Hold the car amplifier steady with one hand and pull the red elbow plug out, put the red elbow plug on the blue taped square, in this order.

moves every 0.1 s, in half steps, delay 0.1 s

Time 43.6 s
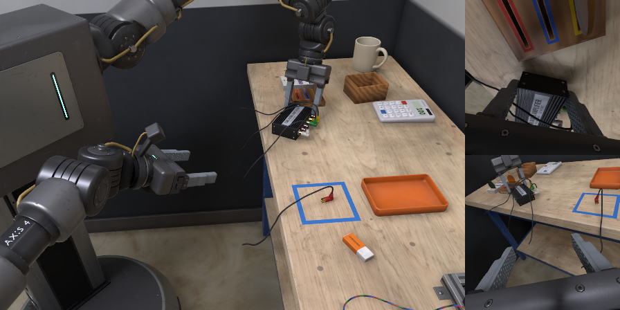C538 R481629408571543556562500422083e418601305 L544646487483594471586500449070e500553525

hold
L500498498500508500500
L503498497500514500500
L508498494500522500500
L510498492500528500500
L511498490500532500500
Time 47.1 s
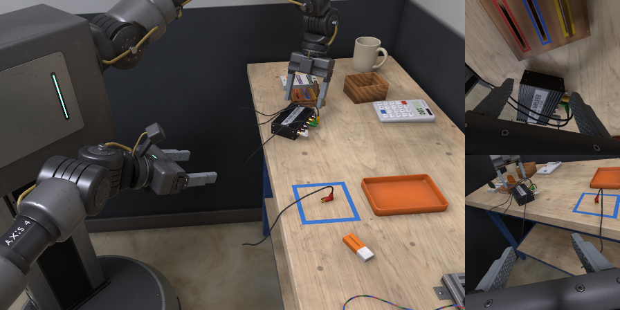C538 R481629408571543556562500422083e418601305 L546639491481594472584500446084e499548523

L485410527
L474416520
L476432515
L481452510
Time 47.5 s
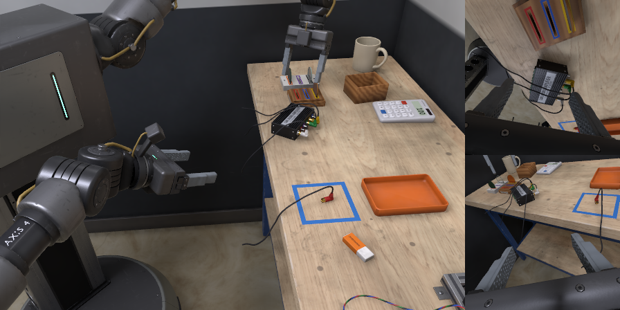C538 R481629408571543556562500422083e418602305 L543624495482594472584500446084e494540523

L491478504
L498492501
hold
hold
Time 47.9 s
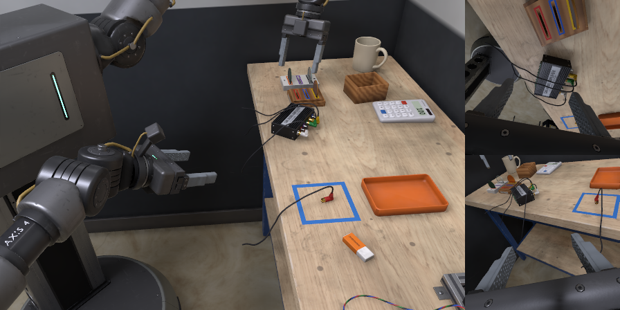C538 R481629408571543556562500422083e418601305 L541619496481594472584500446084e491536522

hold
hold
hold
hold
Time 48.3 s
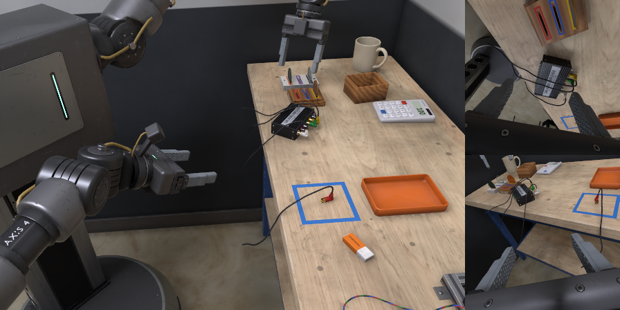C538 R481629408571543556562500422083e418601305 L541619496481594472584500446084e491536522

hold
hold
hold
hold
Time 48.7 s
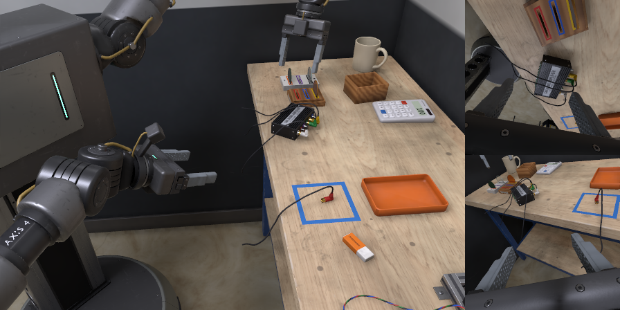C538 R481629408571543556562500422083e418601305 L541619496481594472584500446084e491536522

done
